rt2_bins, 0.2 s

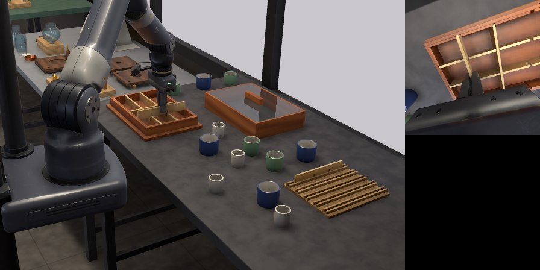R 429 355 64, 0 1 -100, -11 99 1, 4. Base. Camera -187 -1210 790, 40 81 -44, 90 -43 3

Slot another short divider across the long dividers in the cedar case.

0 128 128 125 128 128 128 254 128 128 128
